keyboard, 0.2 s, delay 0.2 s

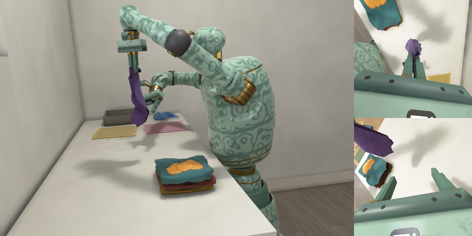R -168 285 1466, -32 64 -70, -76 27 59, 87. L -181 65 1260, 0 100 -1, -93 1 37, 5. Base. Camera 1282, -1 22 98, 100 6 0

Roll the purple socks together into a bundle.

R> d11 r5 s17 k2 q3 j4 z5 L> a3 s7 x5
